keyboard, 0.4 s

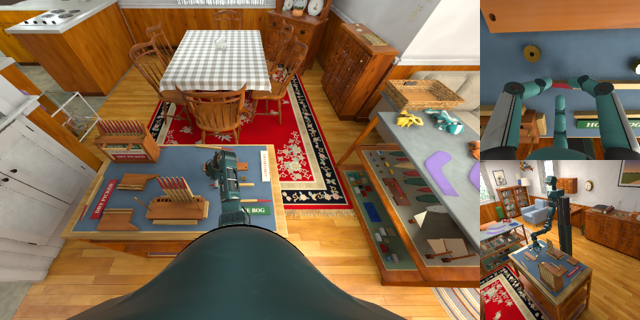R -115 778 427, 0 100 -5, 87 -3 -50, 32, tips 0 -24 153, 21 12 153, -21 12 152. Base. Camera 1679, 0 81 59, 100 0 0

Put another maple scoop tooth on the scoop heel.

> f15
